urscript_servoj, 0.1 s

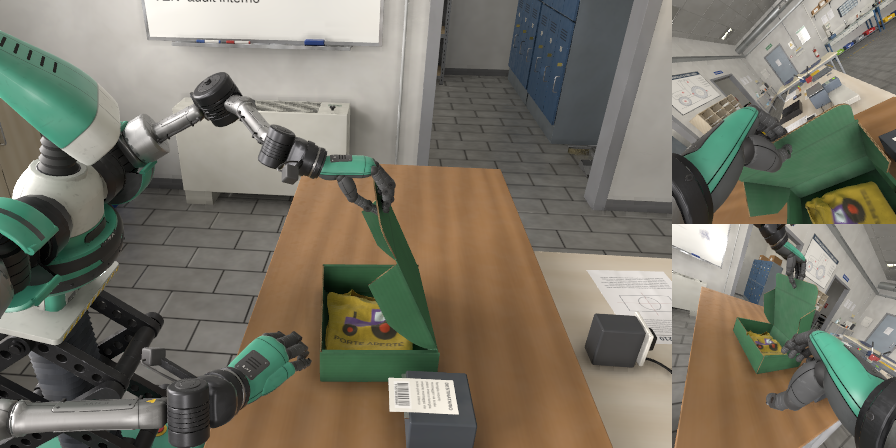R joints 92 79 -81 89 -26 58 118, 539 -292 964, 7 55 -83, 54 68 50, 69, tips 15 5 124, 21 89 126, 4 89 125, -12 90 122, -28 90 109. L joints 132 15 -106 80 53 -68 85, 695 -8 1113, 50 1 -86, -86 -12 -50, 0, tips 16 -44 121, 20 -58 124, 4 -59 124, -12 -60 122, -28 -60 109. Torso joints 178. Base. Camera 697 -926 1597, -8 87 -49, 100 9 1
servoj([1.5980, 1.3847, -1.4126, 1.5537, -0.4600, 1.0146, 2.0573]) # right
rq_move(71) # right
set_thumb([0.015, 0.005, 0.124]) # right
set_index([0.021, 0.089, 0.126]) # right
set_middle([0.004, 0.089, 0.125]) # right
set_ring([-0.012, 0.090, 0.122]) # right
set_little([-0.028, 0.090, 0.109]) # right
servoj([2.2981, 0.2540, -1.8472, 1.4037, 0.9314, -1.1789, 1.4917]) # left
rq_move(255) # left
set_thumb([0.016, -0.044, 0.121]) # left
set_index([0.020, -0.058, 0.124]) # left
set_middle([0.004, -0.059, 0.124]) # left
set_ring([-0.012, -0.060, 0.122]) # left
set_little([-0.028, -0.060, 0.109]) # left
set_torso([0.178])
set_base([0.000, 0.000, 0.0000])

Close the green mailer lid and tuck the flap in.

servoj([1.5981, 1.3861, -1.4125, 1.5558, -0.4602, 1.0134, 2.0580]) # right
rq_move(70) # right
set_ring([-0.013, 0.089, 0.122]) # right
set_little([-0.028, 0.091, 0.109]) # right
servoj([2.3062, 0.2684, -1.8428, 1.4382, 0.9294, -1.1955, 1.5032]) # left
rq_move(254) # left
set_thumb([0.017, -0.051, 0.118]) # left
set_index([0.020, -0.053, 0.122]) # left
set_middle([0.004, -0.057, 0.123]) # left
set_ring([-0.012, -0.058, 0.121]) # left
set_little([-0.028, -0.059, 0.109]) # left
set_base([0.000, 0.000, 0.0001])
